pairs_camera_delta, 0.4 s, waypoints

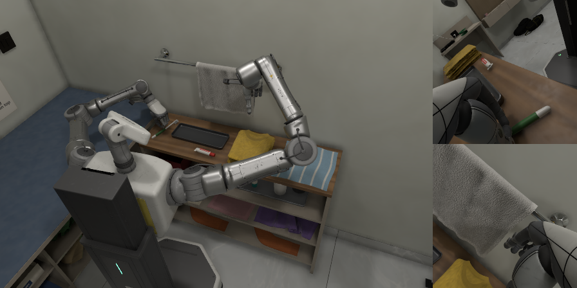R 146 -177 1406, 8 73 68, 29 -67 68, 104, tips 9 -10 133, 25 112 135, 7 113 135, -11 113 131. L -298 -94 1793, 8 73 68, -76 -39 51, 0, tips 19 -45 122, 19 -59 124, 6 -47 80, -11 -44 72. Base. Camera 1161, -9 -73 -68

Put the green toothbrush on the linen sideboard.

R: position x=+0 y=+0 z=+0 rotation rx=+0.1 ry=+0.0 rz=+0.0 | L: position x=+9 y=+1 z=+3 rotation rx=+0.0 ry=+1.4 rz=+0.7 grip=+2 thumb thumb_x=-2 thumb_y=+10 thumb_z=+0 index index_x=-1 index_y=-8 index_z=-1 middle middle_x=+0 middle_y=+0 middle_z=+1 ring ring_x=+0 ring_y=+0 ring_z=-1
